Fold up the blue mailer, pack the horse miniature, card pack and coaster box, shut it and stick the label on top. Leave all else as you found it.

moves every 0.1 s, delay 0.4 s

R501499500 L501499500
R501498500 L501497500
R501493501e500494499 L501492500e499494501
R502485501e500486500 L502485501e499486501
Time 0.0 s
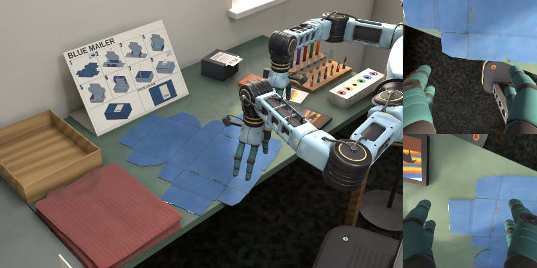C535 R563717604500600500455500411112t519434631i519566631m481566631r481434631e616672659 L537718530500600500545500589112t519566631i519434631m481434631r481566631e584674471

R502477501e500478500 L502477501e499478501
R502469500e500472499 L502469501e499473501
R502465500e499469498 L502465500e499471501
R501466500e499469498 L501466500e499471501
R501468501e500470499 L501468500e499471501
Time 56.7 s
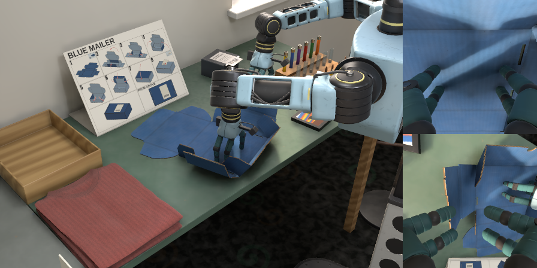C535 R549711619490598482453479414034t519475610i519525609m481525610r481475609e626648651 L524744574500600500450500413088t519552631i519448631m481450631r481551631e518649510

R469507505500501500500t500503498i500494497m500494497r500506497 Lt500493501i500510501m500509501r500491501
R450510508499501500500t500501499i500498499m500498499r500502499 Lt500495501i500507501m500507501r500493501
R437513509t500505497i500493497m500493497r500507497 Lt500496500i500506500m500505500r500495500
R435516510t500501500i500501501m500501501r500499501 Lt500497500i500504500m500504500r500497500
R438521511500501501500t500500501 Lm500503500
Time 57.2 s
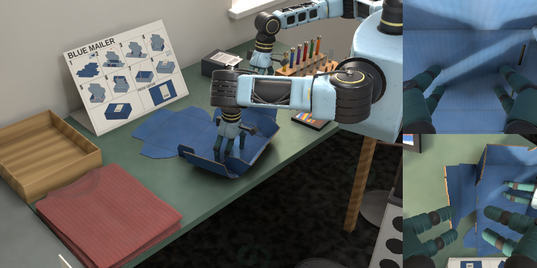C535 R548711620490598482453479414033t519475610i519524609m481524609r481476609e626647651 L524744574500600500451500413087t519552631i519449631m481451631r481549631e518649510

R445529514i500503502r500497502 Li500503501m500502501r500499501
R453538516 Lt500498501m500501501
R462544514 Li500502501r500500501
R470546510 Lm500500501
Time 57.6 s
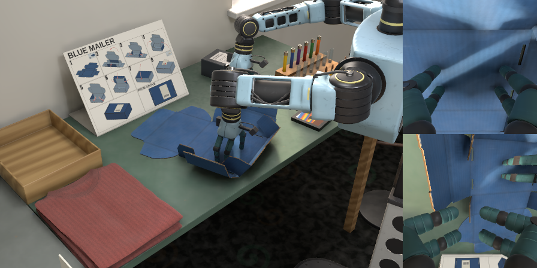C535 R530715623491598480452478415025t519479608i519520608m481520608r481480607e612650646 L524744574500600500451500413087t519552631i519449631m481451631r481549631e518649510

R479545503 Lt500499500i500501500r500501500
R486543497
R491535495
R495524496
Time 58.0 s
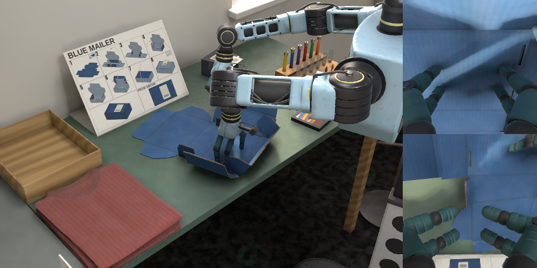C535 R516726627491597479452478415028t519478609i519522609m481522609r481478609e597655635 L524744574499600500451500413087t519552631i519449631m481450631r481549631e518648510

Lm500499500
hold
Rt500505500i500495500m500495500r500505500
hold
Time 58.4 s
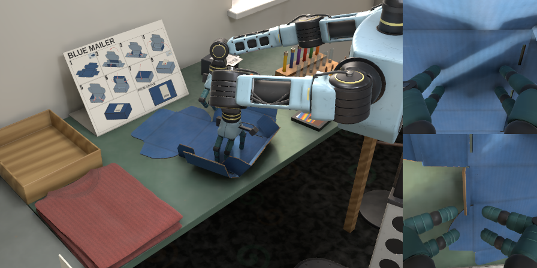C535 R511738627490597480452478415029t519478609i519522609m481522609r481478609e588661624 L524744574499600500451500413087t519552631i519449631m481450631r481549631e518648510

Rt500505500i500495500
Rt500505500i500495500m500495500r500505500
Rt500505500i500495500m500495500r500505500
Rt500505500i500495500m500495500r500505500
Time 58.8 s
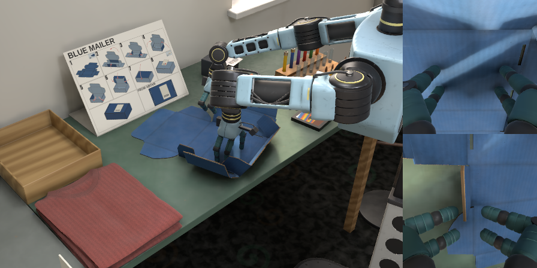C535 R511740627490598481452478415024t519480609i519521609m481521609r481480609e587662621 L524744574499600500451500413087t519552631i519449631m481450631r481549631e518648510

Rt500505500i500495500m500495500r500505500
Rt500505500i500495500m500495500r500505500
Rt500505500i500495500m500495500r500505500
Rt500505500i500495500m500495500r500505500
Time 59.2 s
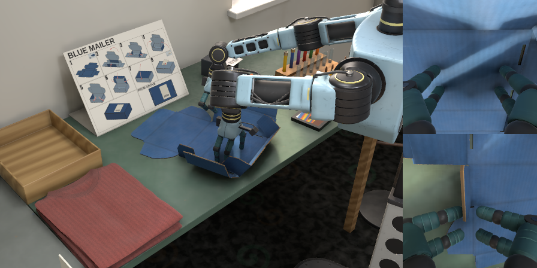C535 R511740627490598481452478415012t519486609i519515609m481515609r481485609e587662621 L524744574499600500451500413087t519552631i519449630m481450631r481549631e518648510

Rt500505500i500495500m500495500r500505500
Rt500501499i500500499m500497500r500503500
Rt500503497i500495496m500497497r500503497
Rt500505494i500491492m500493494r500507494
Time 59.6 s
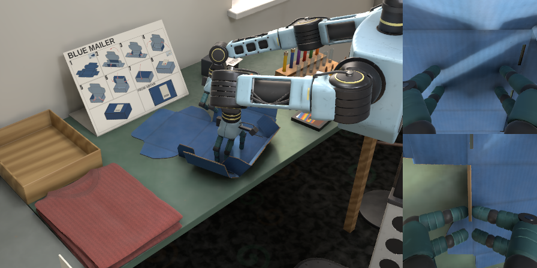C535 R511740627490598481452478415001t519492609i519509609m481509609r481491609e587662621 L524744574499600500451500413087t519552631i519449630m481450631r481549631e518648510

Rt500507493i500488490m500490491r500509491
Rt500507494i500489491
R501497498503500501500t500507495i500489492r500509493
R503492495507500502500e513492522
R506488492512500503500m500492494
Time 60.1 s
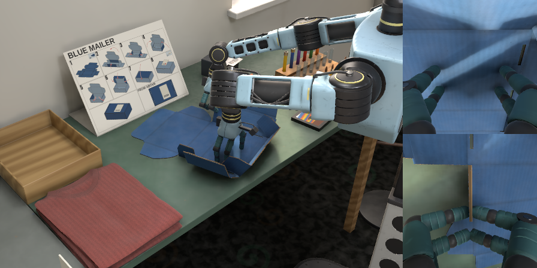C535 R511740627490598481452478415000t519494609i519508609m481506608r481494608e587662621 L524744574499600500451500413087t519552631i519449630m481450631r481549631e518648510

R509486489515501504500
R512485486517501504500
R513485484518502504500
R517485483517502506500
